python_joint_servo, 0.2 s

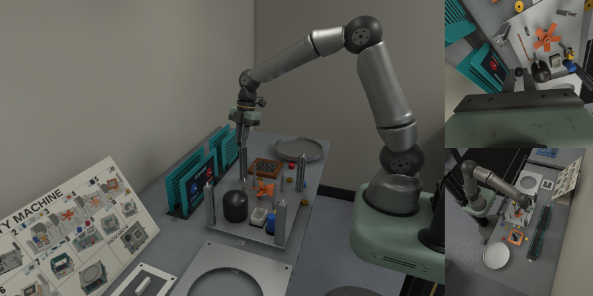R joints 5 20 5 100 13 57 99, 552 34 224, 8 22 -97, -95 30 -1, 17. Torso joints 510. Base. Camera 174 906 671, 42 -79 -44, -90 -44 -5
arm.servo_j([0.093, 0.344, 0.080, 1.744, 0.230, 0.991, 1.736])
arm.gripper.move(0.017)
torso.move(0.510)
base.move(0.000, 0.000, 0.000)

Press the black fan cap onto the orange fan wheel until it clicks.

arm.servo_j([0.112, 0.266, 0.124, 1.940, 0.245, 0.925, 1.536])
arm.gripper.move(0.000)
